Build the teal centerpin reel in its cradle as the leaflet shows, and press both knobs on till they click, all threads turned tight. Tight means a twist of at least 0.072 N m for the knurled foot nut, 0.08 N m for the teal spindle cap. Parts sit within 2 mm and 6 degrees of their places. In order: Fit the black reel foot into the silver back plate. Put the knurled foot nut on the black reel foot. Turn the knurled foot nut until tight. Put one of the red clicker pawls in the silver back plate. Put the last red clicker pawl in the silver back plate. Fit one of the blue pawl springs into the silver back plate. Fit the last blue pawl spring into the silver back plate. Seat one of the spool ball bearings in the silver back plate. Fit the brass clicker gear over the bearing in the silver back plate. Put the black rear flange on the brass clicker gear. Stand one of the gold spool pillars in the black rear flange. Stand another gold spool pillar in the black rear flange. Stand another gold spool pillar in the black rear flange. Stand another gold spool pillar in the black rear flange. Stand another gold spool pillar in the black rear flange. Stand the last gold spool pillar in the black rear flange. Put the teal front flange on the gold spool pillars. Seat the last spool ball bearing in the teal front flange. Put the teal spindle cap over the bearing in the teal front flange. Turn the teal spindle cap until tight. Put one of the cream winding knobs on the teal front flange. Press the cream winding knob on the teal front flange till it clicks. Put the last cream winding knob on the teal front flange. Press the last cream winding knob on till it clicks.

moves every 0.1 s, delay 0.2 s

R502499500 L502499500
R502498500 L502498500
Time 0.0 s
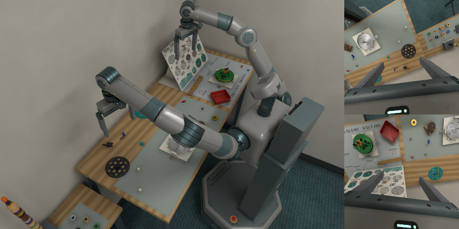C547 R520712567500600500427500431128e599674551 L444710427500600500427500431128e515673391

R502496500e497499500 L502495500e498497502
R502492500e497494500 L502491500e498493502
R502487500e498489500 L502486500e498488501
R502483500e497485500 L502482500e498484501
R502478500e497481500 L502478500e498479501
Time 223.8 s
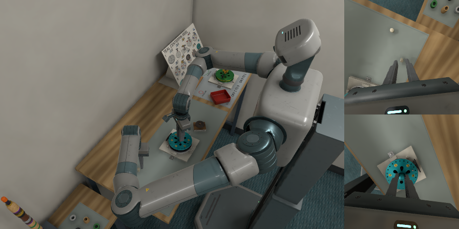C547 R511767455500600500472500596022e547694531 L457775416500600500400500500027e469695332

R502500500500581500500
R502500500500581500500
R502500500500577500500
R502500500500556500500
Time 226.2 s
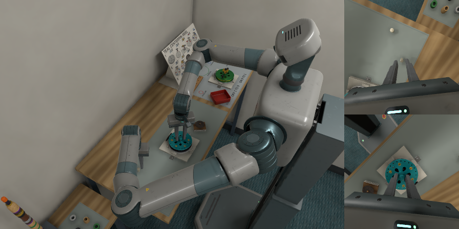C547 R511768454500600500405500470028e543681531 L457775416500600500400500500027e469695332

R501499500500419500500
R502499500500419500500
R502499500500419500500
R501499501501420500500
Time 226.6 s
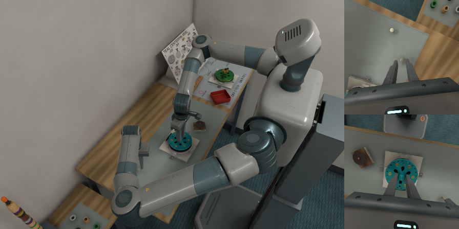C547 R511768455500600500461500408028e541675530 L457775416500600500400500500027e469695332

R501499501501424500500e494483494
R501499500500444500500
R501499500500467500500
hold
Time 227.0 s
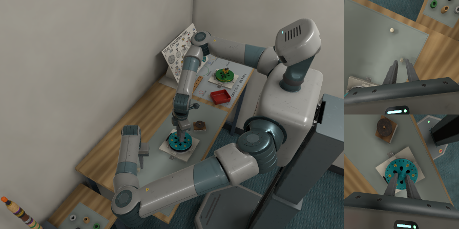C547 R511768455500600500544500410028e539669529 L457775416500600500400500500027e469695332

R502499501
hold
hold
R501499500500524500472
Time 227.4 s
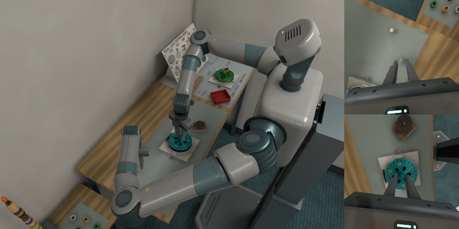C547 R511768455500600500568500427028e539667528 L457775416500600500400500500027e469695332

R501499500500548500500
R501500500500568500500e504514504
R501500500500576500500
R501500500500579500500
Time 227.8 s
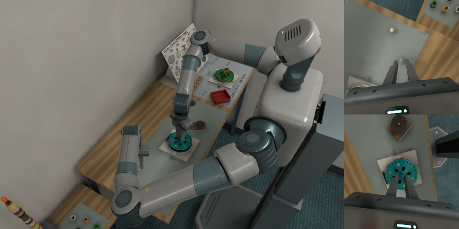C547 R511768455500600500553500415021e539669528 L457775416500600500400500500027e469695332

R501500500500580500500
R502500500500580500500
R502500500500580500500
R502500500500580500500e506518504
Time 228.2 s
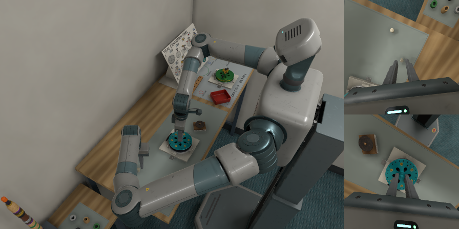C547 R511768455500600500474500403021e541674529 L457775416500600500400500500027e469694332

R502500500500580500500
R502500500500581500500
R502500500500581500500
R502500500500581501500
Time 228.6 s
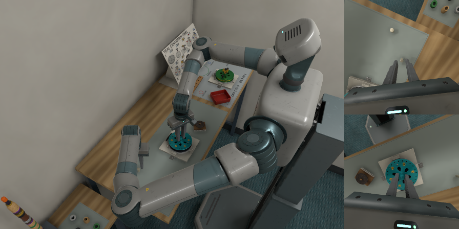C547 R511768455500600500410500457021e542679531 L457775416500600500400500500027e469695332

R502500500500580501500
R502500500500580500500
R502500500500580500500
R502500500500581500500e508523500
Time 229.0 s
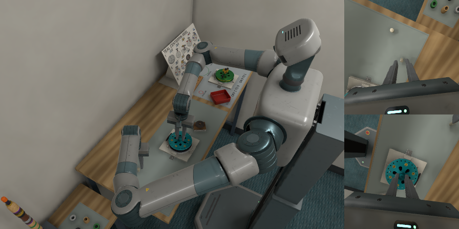C547 R511768455500600500409500541021e545686531 L457775416500600500400500500027e469695332

R502500500500581501500
R502500500500581500500
R502500500500580500500
R502500500500580500500
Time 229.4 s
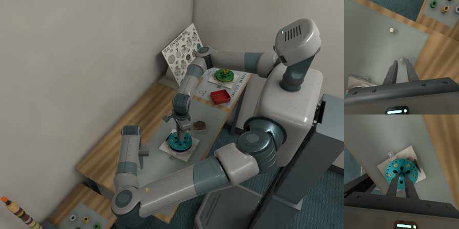C547 R511768455500600500472500596021e547694531 L457775416500600500400500500027e469695332

R502500500500580500500
R502500500500581500500
R502500500500577500500e509525494
R502500500500557500500
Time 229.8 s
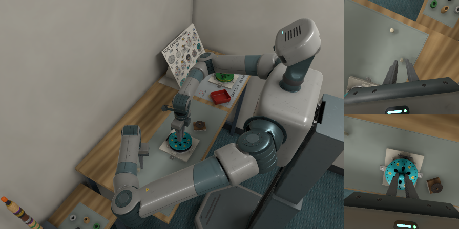C547 R511768455500600500554500584021e550702530 L457775416500600500400500500027e469695332

R502500500500529500510
R502500500500490500507
R502500500500458500500
R501499501500435500500
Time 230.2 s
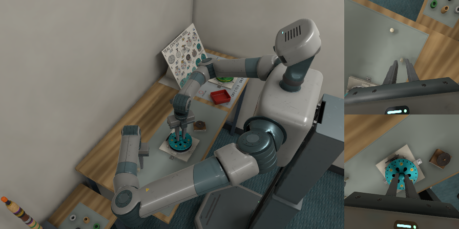C547 R511768455500600500595500532021e552709528 L457775416500600500400500500027e469695332

R500499501500425500500
R501499500500421500500
R501499500500420500500
R501498500500420500500e491473504
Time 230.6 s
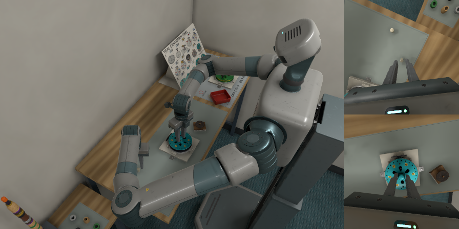C547 R511768455500600500565500576028e550703530 L457775416500600500400500500027e469695332

R502499500500420500500
R501499500500420500500
R502499501500420500500
R501499501500420500500e492473502
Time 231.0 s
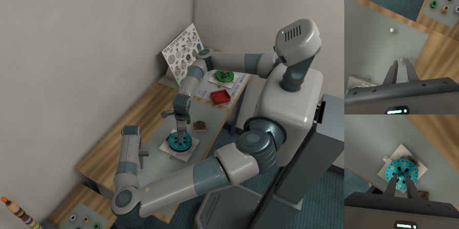C547 R511768455500600501485499599028e547695531 L457775416500600500400500500027e469695332

R501499501500420500500
R501499500500419500500
R502499500500419499500
R502499500500419499500
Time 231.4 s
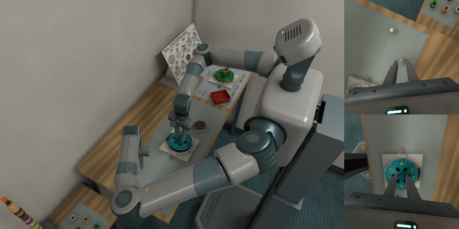C547 R511768455499600501415499553028e545687531 L457775416500600500400500500027e469695332

R501499501500420499500
R501499500500420500500
R501499501500420500500
R502499500500420500500
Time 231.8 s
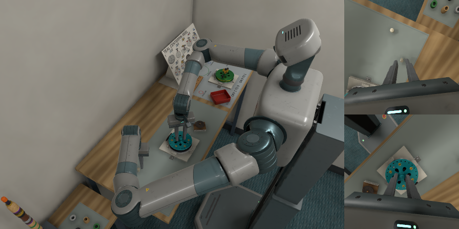C547 R511768455500600500405500469028e543681531 L457775416500600500400500500027e469695332

R502499500500420500500e494480496
R502499500500419500500
R501499501500419500500
R501499501500419500500
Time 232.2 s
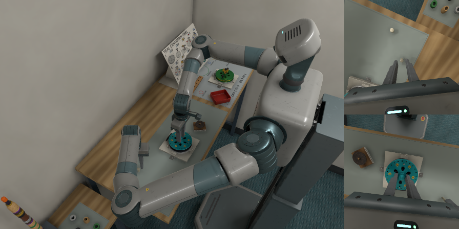C547 R511768455500600500461500408028e541675530 L457775416500600500400500500027e469695332

R501499501500424500500
R502499500500444500500
R501499500500467500500
hold
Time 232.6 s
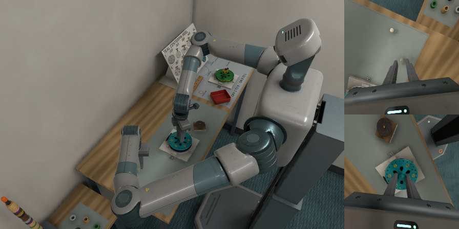C547 R511768455500600500544500410028e539669529 L457775416500600500400500500027e469695332

hold
hold
hold
R502499501500523500472 L501504501
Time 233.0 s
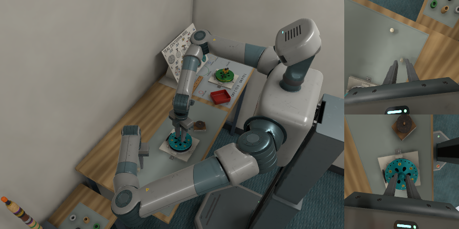C547 R511768455500600500568500427028e539668528 L457775416500600500400500500027e469695332

R502499500500546500500e502507502 L501509501500499500500
R502499500500565500500 L501514500
R502499500500572500500 L501516500
R502499500500575500500 L501516500
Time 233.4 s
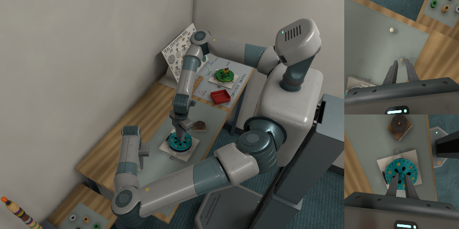C547 R511768455500600500554500416021e539669528 L457776416500600500400500499027e469695332

R502499500500576500500 L502515500
R502499500500576500500 L502510500
R502499500500577500500 L501505500500500501473
R502499500500577500500e505517503
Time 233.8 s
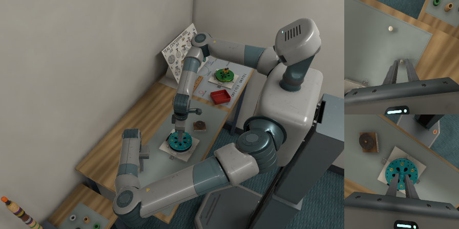C547 R511768455500600500479500402021e541673529 L457781416501600500400501499027e470698333

R502499500500577500500
R502499500500576500500
R502499500500576500500
R502499500499577500500
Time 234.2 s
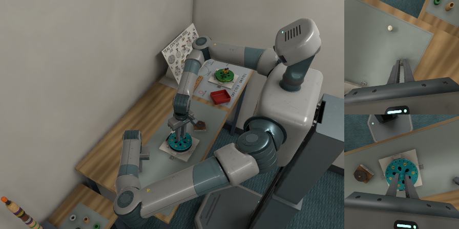C547 R511768455500600500414500449021e542679530 L457783416500600500400500499012e470698333

R502499500499577500500
R502499500499577500500
R501499500500577500500
R501499500500577500500e507521500
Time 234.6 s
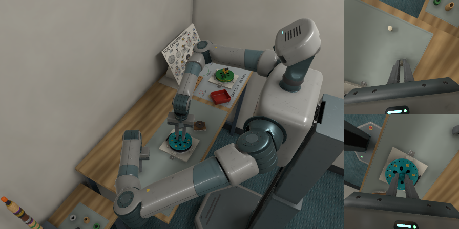C547 R511768455500600500404500529021e544685531 L457783416500600500400500499012e470699333

R501499500500577500500
R501499500500576501500
R501499500500576500500
R502499500500576500500
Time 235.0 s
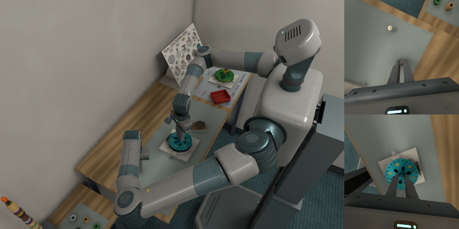C547 R511768455500600500456500590021e547692531 L457783416500600500400500499012e470699333

R502499501500577500500
R502499501500577501500
R501500501500575501500e509523495
R502500501500561500500
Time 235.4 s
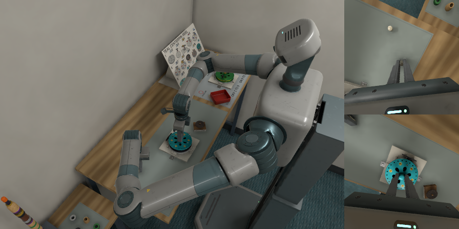C547 R511768455500600500535500594022e549700530 L457783416500600500400500499012e470699333

R502500501500546500500
R502500501500534500500
R502500501500526500500
R502500501500518500500
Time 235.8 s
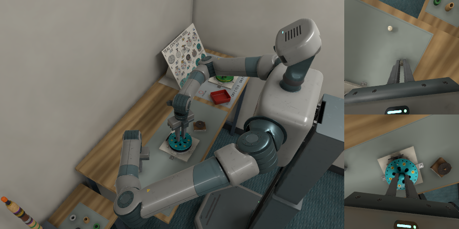C547 R511768454500600500587500549022e552707529 L457783416500600500400500499012e470698333

hold
hold
hold
hold
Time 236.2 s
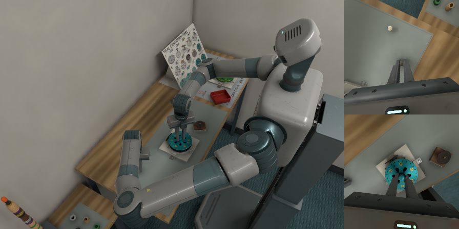C547 R511768455500600500596501529022e553709528 L457783416500600500400500499012e470698333

hold
R502500500500504500500
R502500500500508500500
R502500500500510500500
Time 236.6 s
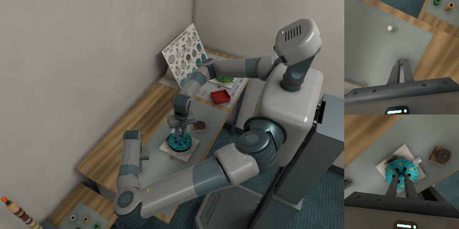C547 R511768455499600500596501527022e553709528 L457783416500600500400500499012e470698333

R502500501500511500500
R502500501500509499500
hold
hold
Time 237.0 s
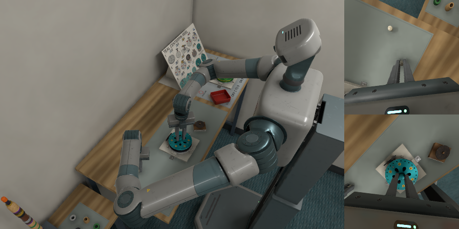C547 R511768455499600500598501518022e553710528 L457783416500600500400500499012e470698333

hold
hold
R502500500501500500510
R502500500501500500505
hold
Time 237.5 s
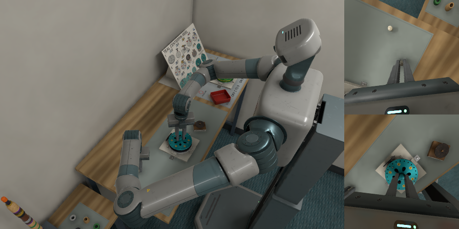C547 R511768455500600500599500515022e553711528 L457783416500600500400500499012e470698333

hold
R501497500
R501489501
R502477502 L502498501
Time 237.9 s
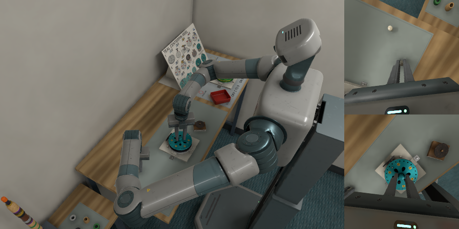C547 R511768455500600500599500514027e553711527 L457783416500600500400500499012e470698333

R505459511e495471515 L502491501
R509447523e498453528 L503481503
R517452545e517453546 L512469512500503500500
R524468564499500500518 L524462525499507500500
